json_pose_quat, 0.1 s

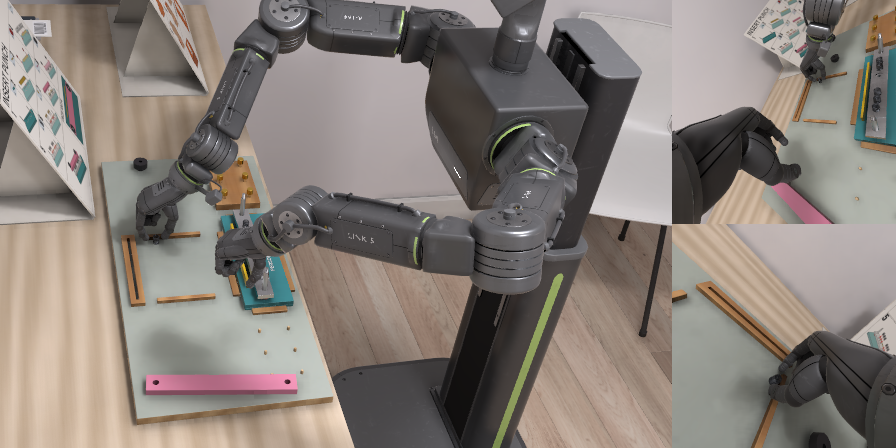R 627 -74 35, 0 0 -100, 100 -1 0, 11, tips 13 23 104, 13 56 105, 6 37 62, -8 34 55, -18 33 50. L 536 199 173, 1 0 -100, -76 64 -1, 18, tips 12 -18 104, 13 -60 106, 6 -37 62, -9 -34 55, -18 -33 50. Base. Camera 827 1305 1208, -29 -73 -62, -96 26 14
{"right": {"position": [0.627, -0.074, 0.035], "rotation": [0.000, -0.710, -0.705, 0.002], "gripper": 0.011, "thumb": [0.013, 0.023, 0.104], "index": [0.013, 0.056, 0.105], "middle": [0.006, 0.037, 0.062], "ring": [-0.008, 0.034, 0.055], "little": [-0.018, 0.033, 0.050]}, "left": {"position": [0.536, 0.199, 0.173], "rotation": [0.003, -0.421, 0.907, -0.003], "gripper": 0.018, "thumb": [0.012, -0.018, 0.104], "index": [0.013, -0.060, 0.106], "middle": [0.006, -0.037, 0.062], "ring": [-0.009, -0.034, 0.055], "little": [-0.018, -0.033, 0.050]}, "base": [0.000, 0.000, 0.000]}

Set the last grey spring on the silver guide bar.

{"right": {"position": [0.626, -0.074, 0.033], "rotation": [0.000, -0.709, -0.705, 0.001], "middle": [0.005, 0.037, 0.061]}, "left": {"thumb": [0.012, -0.019, 0.104], "index": [0.012, -0.060, 0.105]}}
